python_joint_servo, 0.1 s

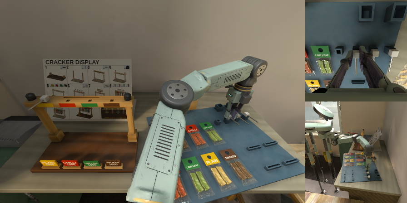R joints 29 107 96 58 73 94 -79, 563 -554 62, 0 0 -100, -13 -99 0, 18. Torso joints 608. Base. Head -20 36. Camera 239 -30 494, 76 -28 -59, -34 -94 0
arm.servo_j([0.506, 1.871, 1.668, 1.019, 1.270, 1.645, -1.387])
arm.gripper.move(0.018)
torso.move(0.608)
base.move(0.000, 0.000, 0.000)
head.move(-0.349, 0.628)

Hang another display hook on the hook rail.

arm.servo_j([0.517, 1.908, 1.651, 0.980, 1.251, 1.690, -1.368])
arm.gripper.move(0.008)
head.move(-0.352, 0.628)
